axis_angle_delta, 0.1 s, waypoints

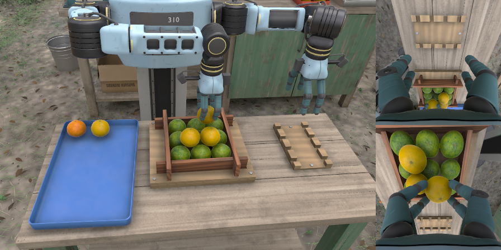R 356 124 146, 0 -1 -100, -100 0 0, 37, tips 19 -26 130, 19 26 131, -19 26 131, -19 -26 131. L 379 389 200, 0 0 -100, 100 1 0, 100, tips 19 58 131, 19 -58 131, -19 -58 131, -19 58 131. Base. Camera 1055 -17 692, -76 9 -65, 10 99 3

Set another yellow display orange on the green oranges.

right position: -0.4 0.4 -3.7; rotation: 0.83 0.32 0.46 0.3; gripper: 2.3; thumb: 0.0 0.5 -0.1; index: 0.0 -1.2 -0.3; middle: 0.0 -1.0 -0.3; ring: 0.0 1.0 -0.3
left position: 0.0 0.0 0.0; gripper: 9.9; thumb: 0.0 -0.1 0.0; index: 0.0 0.0 0.0; middle: 0.0 0.0 0.0; ring: 0.0 0.0 0.0
base: 0.0 0.0 0.0
